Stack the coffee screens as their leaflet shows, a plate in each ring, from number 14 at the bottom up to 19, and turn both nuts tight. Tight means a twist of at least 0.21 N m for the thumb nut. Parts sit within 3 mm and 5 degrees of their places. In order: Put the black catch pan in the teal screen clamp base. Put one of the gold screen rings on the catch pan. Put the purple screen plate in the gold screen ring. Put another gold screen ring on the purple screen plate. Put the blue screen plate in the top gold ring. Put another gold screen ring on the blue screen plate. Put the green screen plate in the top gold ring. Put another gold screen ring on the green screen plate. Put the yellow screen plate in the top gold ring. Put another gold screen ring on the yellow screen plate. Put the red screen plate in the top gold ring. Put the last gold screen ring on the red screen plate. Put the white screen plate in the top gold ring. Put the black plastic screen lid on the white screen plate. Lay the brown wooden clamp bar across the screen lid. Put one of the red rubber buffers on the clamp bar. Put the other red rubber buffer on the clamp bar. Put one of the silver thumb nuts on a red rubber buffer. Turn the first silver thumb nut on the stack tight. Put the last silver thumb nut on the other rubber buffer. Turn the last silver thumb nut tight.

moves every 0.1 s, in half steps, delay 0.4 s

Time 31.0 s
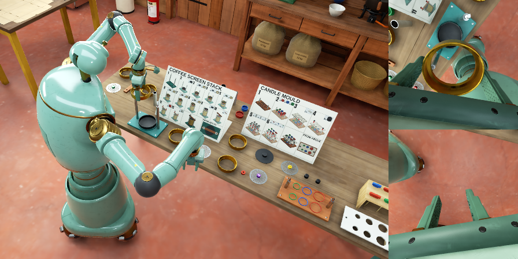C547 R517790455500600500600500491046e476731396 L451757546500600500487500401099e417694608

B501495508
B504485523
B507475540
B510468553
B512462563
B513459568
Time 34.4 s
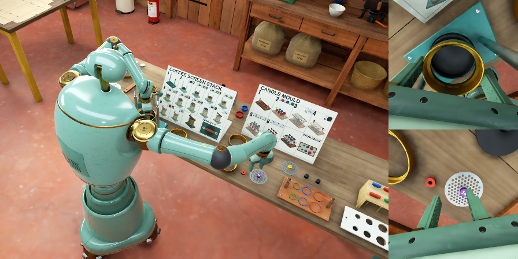C547 R600806470499600500595501530046e543734431 L456804550500600500527500404099e412725600

hold
R500498500
R501510498 L499508502
R501530498 L500526503
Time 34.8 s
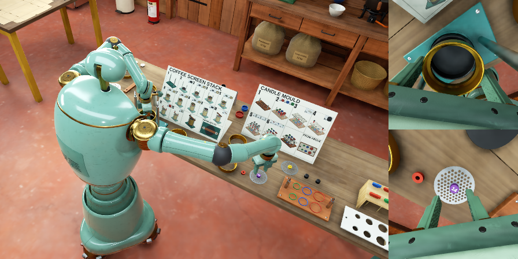C547 R606808468500600500595500531046e544734434 L457804550500600500527500404099e412724600

R501542498 L500534503
R501540498 L500530500
R500530500 L498518499
R498516499 L498508499500500500500
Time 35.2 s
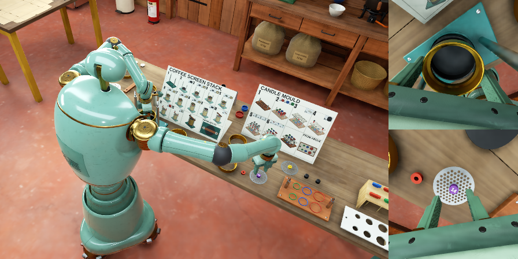C547 R606809468500600500595500531046e544735435 L457805550500600500527500404099e412725600

hold
R500500500
hold
hold
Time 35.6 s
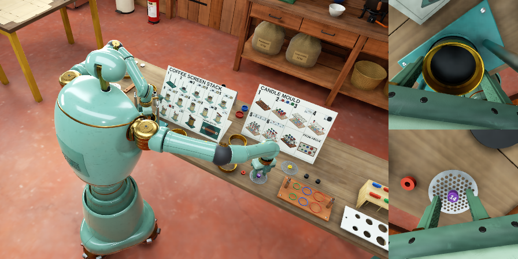C547 R606817468500600500595500531046e545738437 L457811550500600501527501404099e413729600

R499498502500500500460
R500498500500500500460
R500498500500500500462
hold
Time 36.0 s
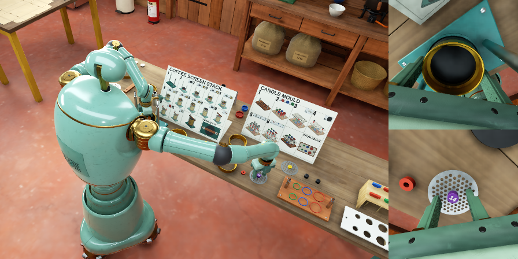C547 R606818468500600500595500531046e545738438 L457811550500600501527501404099e413729600

hold
hold
hold
hold
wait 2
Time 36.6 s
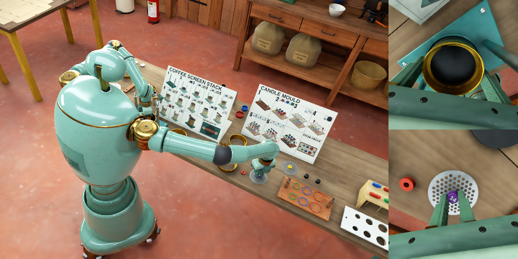C547 R606818468500600500595500531019e545738438 L457811550500600501527501404099e413729600

R500500500
hold
hold
L500502500498500499514
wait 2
L498500499500500500500
R496484502 L498484499
R487458507 L499456502
R468436518 L499426502
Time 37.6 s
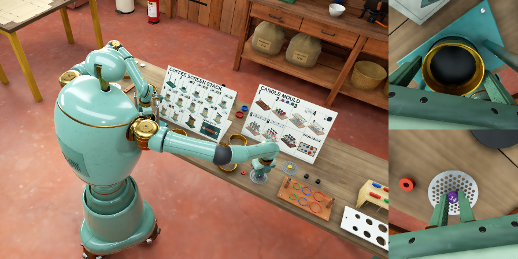C547 R606818468500600500595500531019e545738438 L457811550500600500527500404110e412730600

R444428529 L497404500
R426432539 L499396512
R416442545499502502500 L500398528
R410452549 L501418554500498503500e450460512
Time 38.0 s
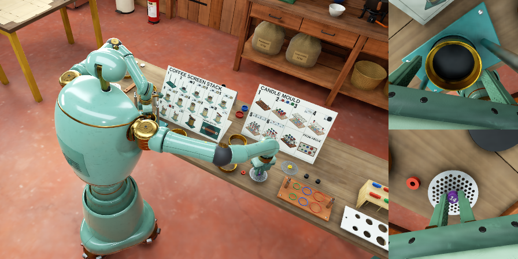C547 R605812469501600500595499531019e544736436 L457805550500600500527500404110e412727600

R408458552 L500448581
R407460554 L496480599
R406462551500502503500 L493506606
R406462551 L490522607503498500500
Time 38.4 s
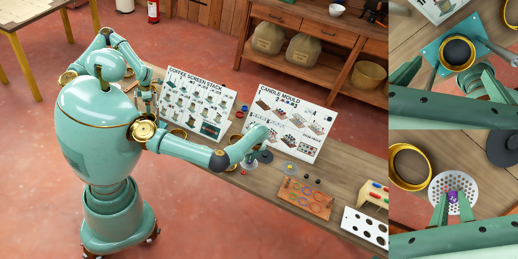C547 R589799478501600500595499530019e541733425 L457784554501600500526500404110e405711600

R405464552 L485528606
R404464554 L478528608
R405462552 L475528605500498500500
R405462552e513472536 L472530603e474520507
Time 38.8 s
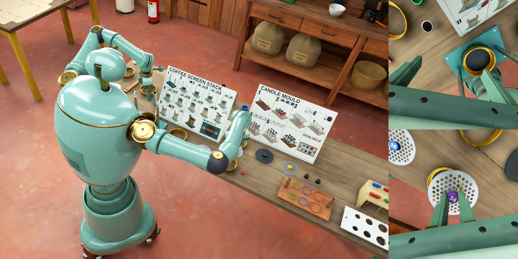C547 R572791487501600500595499530019e539732422 L456780572500600499527500404110e393713605

R406464551e514466544 L469530600e457536509
R405462552502502501500 L463528601503498500500
R404460554 L458528602
R405462552 L456528598
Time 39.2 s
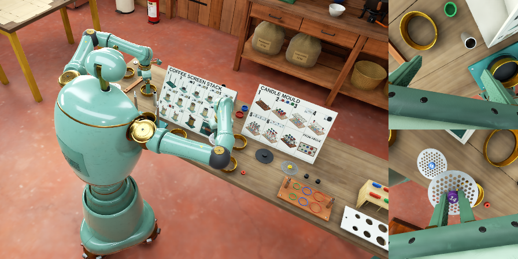C547 R549782499501600500596499530019e541729426 L451787598500600499528499404110e382720609

R406464551 L454528594
R405464552 L450528593
R404462554e498460590 L444528591502498501500
R405464552500502503500e490460594 L441528588
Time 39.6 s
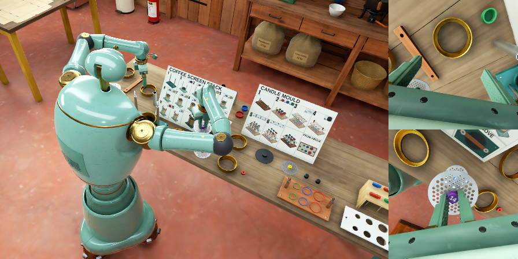C547 R532775509502600500596498529019e544722438 L444792617500600499529499404110e373727610

R403464551 L439528587
R402462553 L435528586
R404462554 L434528580503498500500
R405462552 L436524572
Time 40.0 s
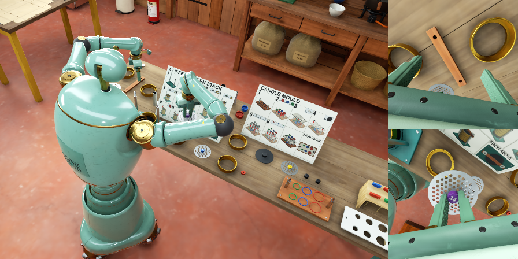C547 R510767521501600500596499529019e545714456 L431799639500600499530499404110e367733610

R405462552 L445520556
R402466553 L465514538
R402472553500502503500
R406494551 L498500503
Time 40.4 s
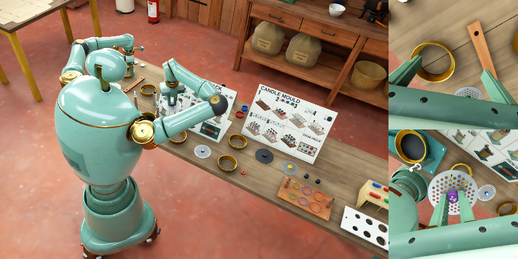C547 R490759532501600500596499528019e539707476 L417805656500600500530500405110e364738610

R413526546
R433560536
R460590522502500501500
R480606509
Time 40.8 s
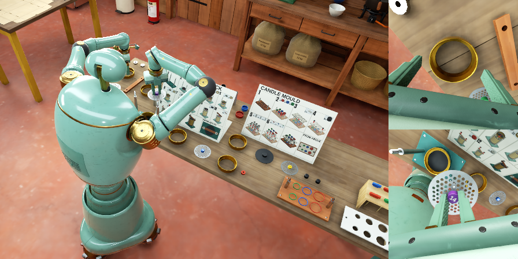C547 R470752543501600500596499527019e527701496 L411808663500600500530500405110e364741610

R492610501
R496614499
R497614498
R498602496
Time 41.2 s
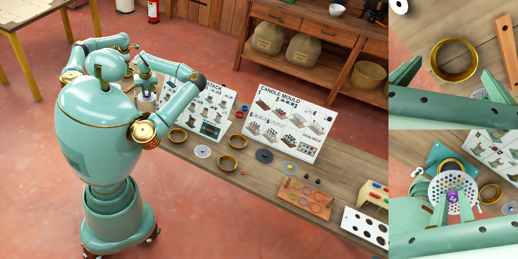C547 R458767549501600500596499527019e519706510 L410808663500600500530500405110e363740610

R500582497
R498552499 L500498497
R498522499
hold
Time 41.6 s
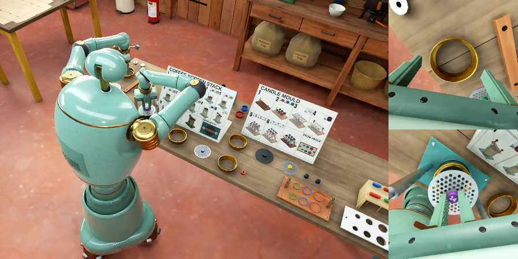C547 R457788550500600500596500527019e519720515 L411808663500600501530501405110e363740610

hold
R498512499 L500520500
R498524499 L498542499
R498528499 L498546499
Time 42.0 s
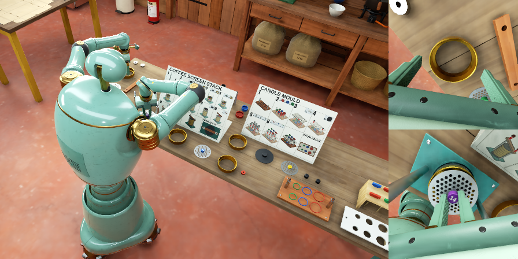C547 R457800550500600500596500527019e519728517 L411808663500600501530501405110e363740610

R500524497 L498536499e509510502
R500524497 L501522498
R498520499 L501508498
R498512499 L498502499
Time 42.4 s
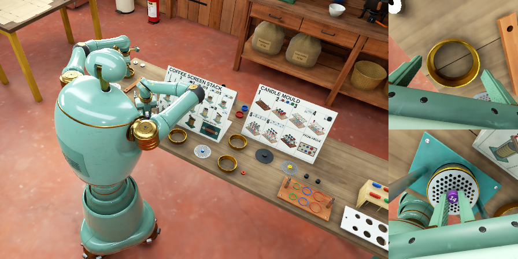C547 R457804550500600500596500527019e519730517 L410814663500600500530500405110e364743609

hold
hold
L500500500500500500460
L500500500500500500460
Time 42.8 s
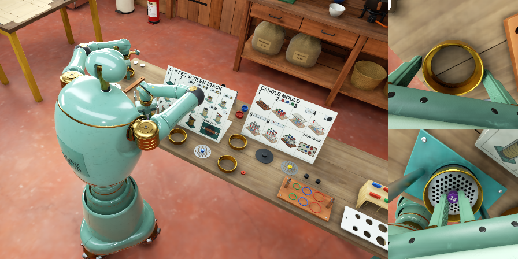C547 R457808549500600500596500527019e519733518 L411818663500600500531501405110e365744610

L500498500500500500460
L500498500500500500490
L500498500500500500490
L500498497500500500490
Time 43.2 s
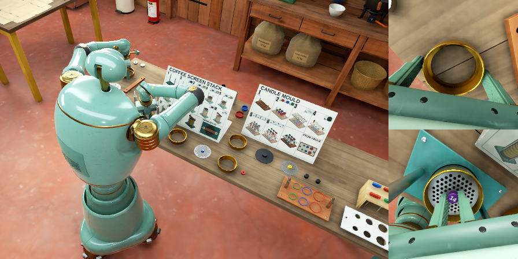C547 R457808549500600500596500527019e519733518 L410818663500600501531501405099e365744609

hold
hold
L500498500
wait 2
R501500498
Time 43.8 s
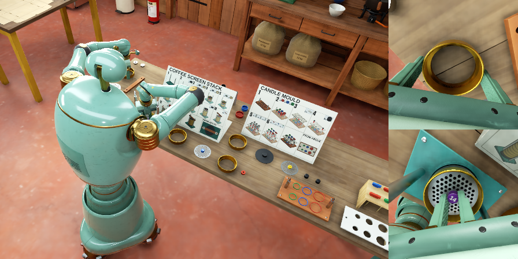C547 R457808549500600500596500527019e519733518 L410818663500600500531500405099e365744610

R501500498500500500521
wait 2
R498498499
R498494499 L500494497
R498470499 L503470490
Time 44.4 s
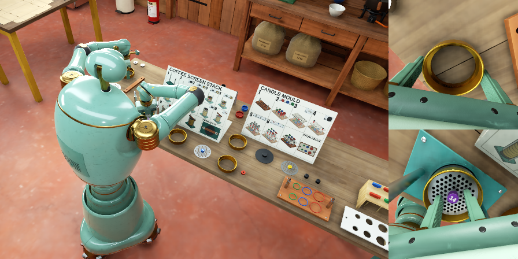C547 R457809549500600500596500527040e519733518 L410818663500600500531500405099e365744610

R501440498 L506442479
R500412500 L516422457
R500396497 L525418433
R502388497 L530424420
R507388495 L533434414
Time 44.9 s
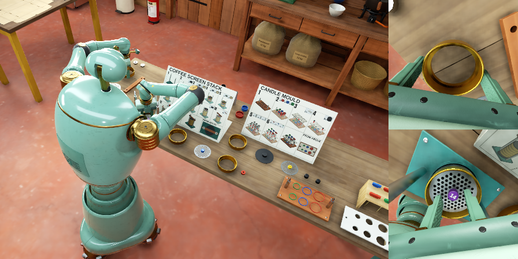C547 R457804549500600500596500527040e519732517 L411814662500600501531501405099e364743609

R515386491 L536440406
R525394484498500499506 L536444403497502500500
R548408472 L538446400e504466498
R568432459 L538448400e511462499
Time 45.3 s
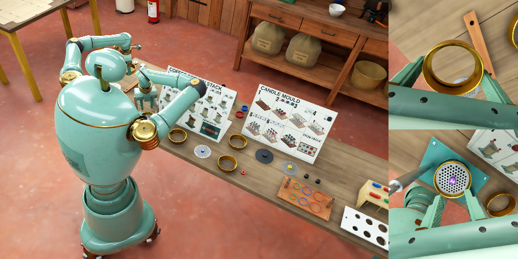C547 R458782549500600501596500527040e520719514 L417798648500600501530501405099e357735609

R584470449499498502500 L541446400e518460499
R591508447 L540448401498502499500e521460499
R591536447498498499500 L538448403
R587550449 L536448403
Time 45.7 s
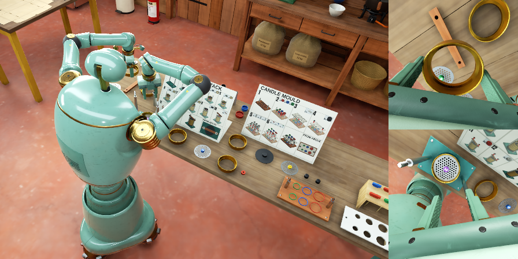C547 R465761545500600501596499527046e523705505 L425787628500600501530501405099e356729608

R584562449 L538446400
R580566451 L538448400
R578568452500498500500 L537448402497502500500
R578568452 L538448403
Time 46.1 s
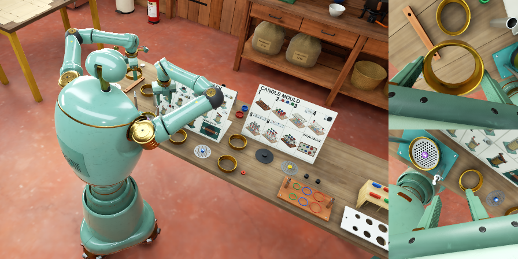C547 R484764534500600500596500528046e536707487 L433775607500600501529501404099e360720607

R576568453498498499500 L538448403
R576568453 L537448402
R578568452 L538450400500502500500
R578568452501498498500 L538460400
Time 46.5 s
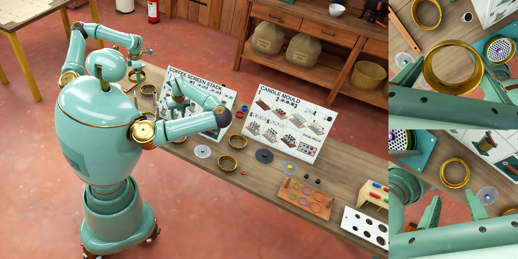C547 R502778524499600500596500529046e544716468 L441764587500600500528500404099e370709606

R578568452 L537488405
R576566456 L533522414497502500500
R565556462 L523562439
R548542472 L514592466
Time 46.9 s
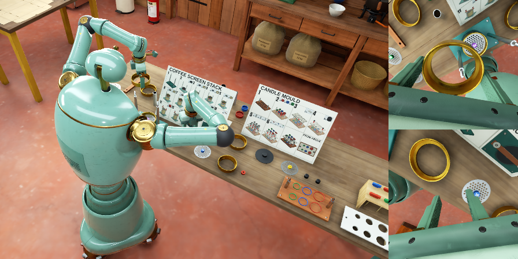C547 R518793514500600500595501530046e547725451 L450754567500600501527501404099e384697599

R526524483 L505610484
L499612494e533572526
R500500500 L498614499
L498610499500500497500
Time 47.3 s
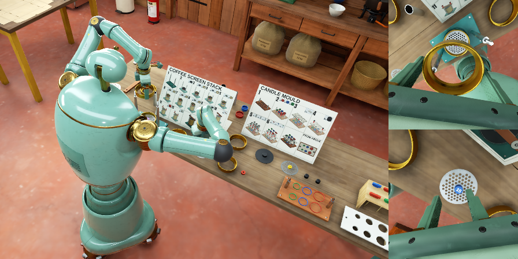C547 R533806506500600500595500531046e545732438 L456762551499600501527501404099e399693593

L500592497
L500570497
L498540499498502499500
hold
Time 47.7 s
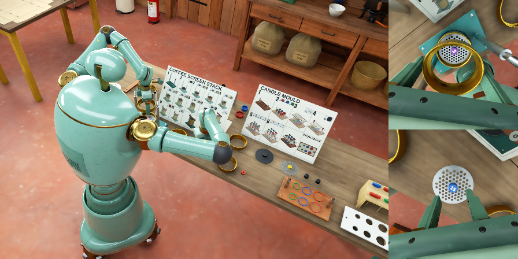C547 R535808505500600500595500531046e544733435 L457786550499600501527501404099e407708598

hold
hold
R500520500 L501516498
R499540502 L501532498
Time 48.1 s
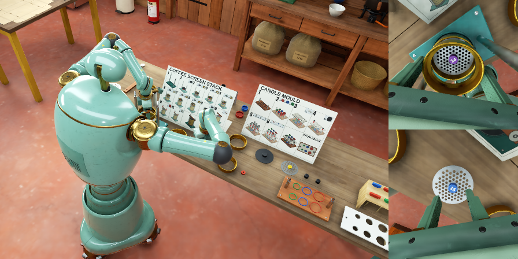C547 R535808505500600500595500531046e544733435 L457799550500600500527500404099e411718599

R499544502 L501532498
R498536499 L501522498
R497522498 L498512499
R498510499
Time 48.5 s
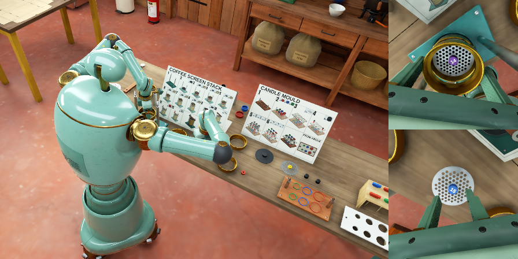C547 R535809505500600500595500531046e545734436 L457800550500600500526500404099e411719599

hold
R500500500
R500498500500498500460
R500498500500498500460
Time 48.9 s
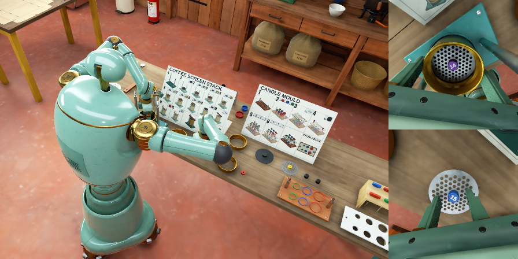C547 R535817505500600500595500531046e545736438 L457805550500600501526501403099e413723599

R500498500500500500469
hold
hold
hold
